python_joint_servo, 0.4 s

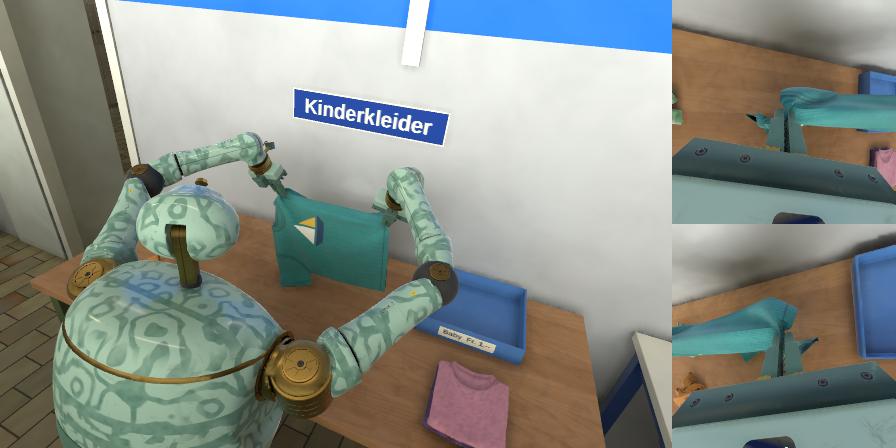R joints 118 34 -83 70 120 -91 60, 693 -193 1103, 46 27 -85, 14 -96 -23, 5. L joints 127 32 -99 71 126 -81 58, 690 169 1102, 46 -26 -85, -15 -96 22, 3. Torso joints 231. Base. Camera -277 -437 1665, 79 33 -51, 42 -90 6
right.servo_j([2.063, 0.595, -1.455, 1.221, 2.097, -1.592, 1.049])
right.gripper.move(0.005)
left.servo_j([2.212, 0.552, -1.723, 1.239, 2.192, -1.417, 1.005])
left.gripper.move(0.003)
torso.move(0.231)
base.move(0.000, 0.000, 0.000)

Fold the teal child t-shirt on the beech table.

right.servo_j([2.133, 0.561, -1.421, 1.128, 2.113, -1.593, 0.981])
right.gripper.move(0.003)
left.servo_j([2.271, 0.523, -1.683, 1.150, 2.210, -1.433, 0.970])
left.gripper.move(0.001)
torso.move(0.233)
